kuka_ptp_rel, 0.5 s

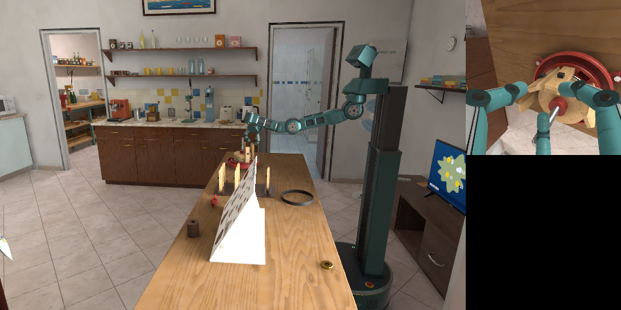R joints 2 67 39 -69 -109 -82, 651 -189 185, 7 -47 -88, 47 79 -39, 47, tips 0 -32 152, 27 16 152, -27 16 152. Torso joints 630. Base. Camera 503 1736 635, 15 -95 -28, -99 -15 0

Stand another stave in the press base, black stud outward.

PTP_REL {A1 -2.59, A2 4.82, A3 -3.47, A4 19.97, A5 -2.49, A6 38.81}
GRIP(47.7)
